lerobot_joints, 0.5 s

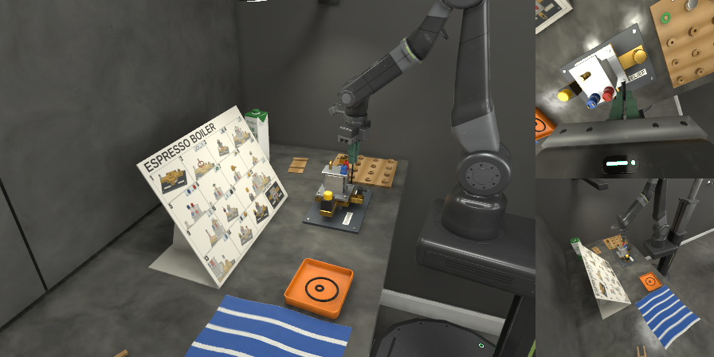R joints -1 22 108 -1 50 15, 420 -59 159, 0 -1 -100, -23 -97 1, 4. Torso joints 480. Base. Camera 83 992 664, 47 -75 -46, -86 -51 -4
{"j1.pos": -1.2, "j2.pos": 22.2, "j3.pos": 108.0, "j4.pos": -0.5, "j5.pos": 50.0, "j6.pos": 15.1, "grip.pos": 4, "t1.pos": 479.9, "forward.pos": 0.0, "left.pos": 0.0, "turn_left.pos": 0.0}

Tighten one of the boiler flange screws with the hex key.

{"j1.pos": -1.4, "j2.pos": 22.7, "j3.pos": 108.5, "j4.pos": -0.6, "j5.pos": 48.9, "j6.pos": -12.9, "grip.pos": 0, "t1.pos": 479.9, "forward.pos": 0.0, "left.pos": 0.0, "turn_left.pos": 0.0}
